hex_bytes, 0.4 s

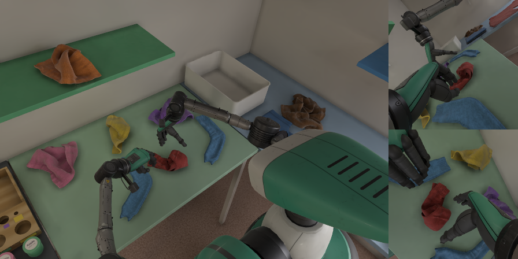R -8 928 792, 41 88 -23, -79 47 40, 96, tips 15 -12 123, 21 106 124, 4 106 126, -13 107 122, -28 104 102. L -90 933 672, 28 90 32, -57 43 -70, 14, tips 15 -32 124, 21 -61 125, 4 -61 125, -13 -60 122, -28 -62 109. Base. Camera 1015, 6 72 69, 100 -9 0

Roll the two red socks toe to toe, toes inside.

7EB7FA84B83D9079F70008008008008008008008008008008008008008008008007356CF92187E7FB800F018027EC8008008097FC8008067FA80080E8007FF80C800800800800
